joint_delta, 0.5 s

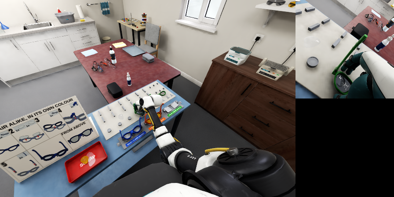R joints 20 1 81 23 -66 -22, 553 -169 25, 0 14 -99, 93 36 6, 52, tips 15 13 124, 24 80 126, 7 80 126, -10 40 62, -21 39 56. Torso joints 462. Base. Head -23 47. Camera 65 -34 714, 63 -26 -73, -39 -92 0

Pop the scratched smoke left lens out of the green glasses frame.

R501499516497484507501t500500500i500501500m500500500r500500503l500500503 B500500500
